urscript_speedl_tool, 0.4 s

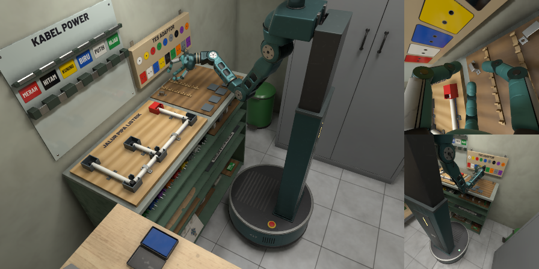R -215 858 1419, -80 60 -5, 60 80 2, 41, tips 0 -29 152, 25 14 153, -25 14 153. Base. Camera 1823, -4 68 73, 100 6 0

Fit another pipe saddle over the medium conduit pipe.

speedl(in_tool([0.208, 0.054, -0.006, 0.14, 0.05, 0.14]), a=5)
rq_move(184)
set_thumb([0.000, 0.000, 0.000])
set_index([0.000, 0.000, 0.000])
set_middle([0.000, 0.000, 0.000])
set_base([0.000, 0.000, 0.000])
